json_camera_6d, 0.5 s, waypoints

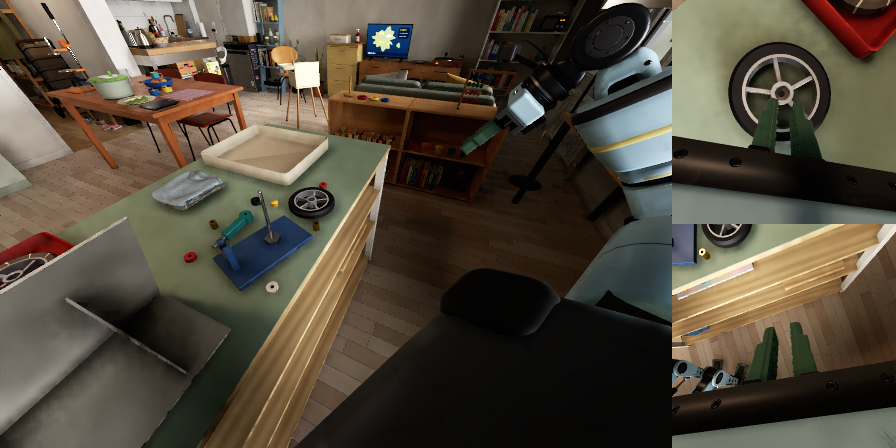R 284 -168 477, -46 43 78, 52 -58 63, 15. L -712 251 259, -9 27 96, 98 -12 13, 15. Base. Camera 430, 0 -73 -68
{"right": {"position": [0.284, -0.168, 0.477], "rotation": [-0.718, -0.694, -0.041, 0.523, -0.578, 0.627], "gripper": 0.015}, "left": {"position": [-0.712, 0.251, 0.259], "rotation": [-0.153, -0.954, 0.259, 0.984, -0.124, 0.126], "gripper": 0.015}, "base": [0.000, 0.000, 0.000]}

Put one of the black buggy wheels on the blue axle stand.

{"right": {"position": [0.284, -0.168, 0.477], "rotation": [-0.712, -0.701, -0.040, 0.525, -0.569, 0.633], "gripper": 0.015}, "left": {"position": [-0.720, 0.285, 0.285], "rotation": [0.046, -0.964, 0.264, 0.998, 0.036, -0.044], "gripper": 0.015}, "base": [0.000, 0.000, 0.000]}
